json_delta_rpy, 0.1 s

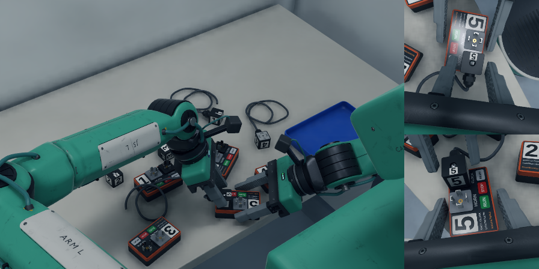R 486 -128 22, 51 64 -58, 78 -63 0, 66. L 504 -85 61, -28 -36 -89, -78 62 0, 38. Camera -92 432 959, 57 -45 -69, -59 -81 3

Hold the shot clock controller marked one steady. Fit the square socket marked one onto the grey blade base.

{"right": {"position": {"x": -2.2, "y": -3.5, "z": 4.2}}, "left": {"position": {"x": 6.2, "y": 7.0, "z": 10.6}, "rotation": {"roll": -0.5, "pitch": 0.1, "yaw": 1.1}}}
